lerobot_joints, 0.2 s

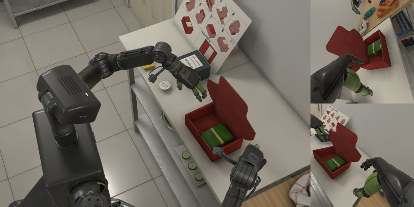R joints 85 52 -73 96 91 -55 16, 554 -156 1043, 0 30 -95, 85 50 16, 70, tips 15 5 124, 24 89 126, 6 89 125, -10 41 66, -21 39 60. L joints 47 48 -28 106 70 -76 -20, 525 223 976, 23 4 -97, -58 81 -11, 89, tips 14 6 124, 23 -96 127, 7 -100 125, -10 -39 65, -21 -39 59. Torso joints 396. Base. Camera 89 -696 2244, 18 58 -80, 95 -32 -2
{"right_j1.pos": 85.1, "right_j2.pos": 52.4, "right_j3.pos": -72.9, "right_j4.pos": 96.3, "right_j5.pos": 91.0, "right_j6.pos": -55.4, "right_j7.pos": 16.4, "right_grip.pos": 73, "right_thumb_x.pos": 15.2, "right_thumb_y.pos": 4.6, "right_thumb_z.pos": 124.4, "right_index_x.pos": 23.8, "right_index_y.pos": 89.4, "right_index_z.pos": 125.5, "right_middle_x.pos": 6.1, "right_middle_y.pos": 89.3, "right_middle_z.pos": 125.0, "right_ring_x.pos": -9.6, "right_ring_y.pos": 40.6, "right_ring_z.pos": 66.5, "right_little_x.pos": -21.0, "right_little_y.pos": 38.7, "right_little_z.pos": 59.9, "left_j1.pos": 46.5, "left_j2.pos": 47.7, "left_j3.pos": -28.3, "left_j4.pos": 106.4, "left_j5.pos": 69.7, "left_j6.pos": -76.1, "left_j7.pos": -20.5, "left_grip.pos": 93, "left_thumb_x.pos": 14.5, "left_thumb_y.pos": 6.0, "left_thumb_z.pos": 124.3, "left_index_x.pos": 23.2, "left_index_y.pos": -95.7, "left_index_z.pos": 127.2, "left_middle_x.pos": 6.6, "left_middle_y.pos": -100.2, "left_middle_z.pos": 125.4, "left_ring_x.pos": -9.6, "left_ring_y.pos": -39.5, "left_ring_z.pos": 65.1, "left_little_x.pos": -21.1, "left_little_y.pos": -39.3, "left_little_z.pos": 59.3, "t1.pos": 396.4, "forward.pos": 0.0, "left.pos": 0.0, "turn_left.pos": 0.0}

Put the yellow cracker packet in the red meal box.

{"right_j1.pos": 85.1, "right_j2.pos": 52.4, "right_j3.pos": -72.9, "right_j4.pos": 96.3, "right_j5.pos": 91.0, "right_j6.pos": -55.5, "right_j7.pos": 16.4, "right_grip.pos": 72, "right_thumb_x.pos": 15.3, "right_thumb_y.pos": 4.5, "right_thumb_z.pos": 124.5, "right_index_x.pos": 23.8, "right_index_y.pos": 89.7, "right_index_z.pos": 125.5, "right_middle_x.pos": 6.1, "right_middle_y.pos": 89.8, "right_middle_z.pos": 124.9, "right_ring_x.pos": -9.7, "right_ring_y.pos": 40.6, "right_ring_z.pos": 66.5, "right_little_x.pos": -20.7, "right_little_y.pos": 38.6, "right_little_z.pos": 59.9, "left_j1.pos": 42.8, "left_j2.pos": 53.6, "left_j3.pos": -24.3, "left_j4.pos": 107.1, "left_j5.pos": 70.4, "left_j6.pos": -75.4, "left_j7.pos": -15.7, "left_grip.pos": 93, "left_thumb_x.pos": 14.6, "left_thumb_y.pos": 5.6, "left_thumb_z.pos": 124.2, "left_index_x.pos": 23.5, "left_index_y.pos": -100.2, "left_index_z.pos": 125.3, "left_middle_x.pos": 6.5, "left_middle_y.pos": -100.4, "left_middle_z.pos": 125.4, "left_ring_x.pos": -9.6, "left_ring_y.pos": -39.6, "left_ring_z.pos": 66.2, "left_little_x.pos": -20.8, "left_little_y.pos": -39.4, "left_little_z.pos": 59.4, "t1.pos": 396.4, "forward.pos": 0.0, "left.pos": 0.1, "turn_left.pos": 0.0}
